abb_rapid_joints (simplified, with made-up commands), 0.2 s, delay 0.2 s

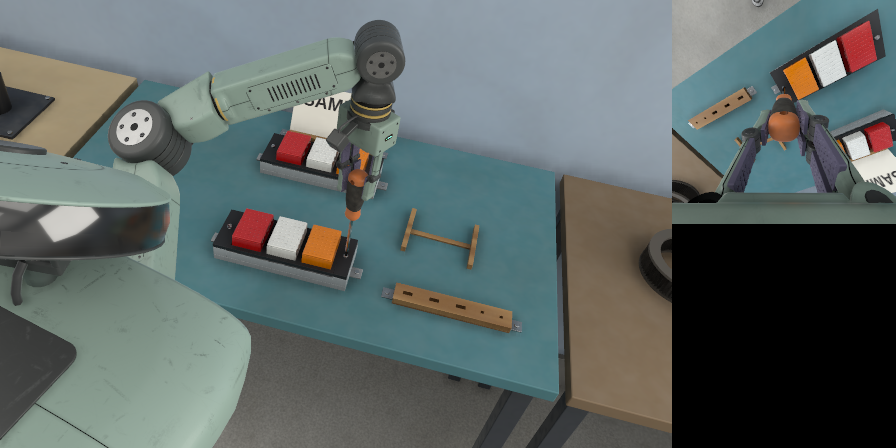R joints -37 112 65 90 66 113 135, 686 -99 221, 0 0 -100, 29 96 0, 31. Torso joints 608. Base. Camera -64 -344 894, 67 25 -70, 43 -90 10
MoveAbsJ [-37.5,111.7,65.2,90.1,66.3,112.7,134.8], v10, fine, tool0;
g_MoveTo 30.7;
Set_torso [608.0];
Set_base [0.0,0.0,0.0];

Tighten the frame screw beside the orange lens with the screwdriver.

MoveAbsJ [-38.1,113.9,66.7,89.6,64.4,111.4,144.4], v50, fine, tool0;
g_MoveTo 0.0;
Set_torso [609.3];
Set_base [0.2,0.0,0.0];
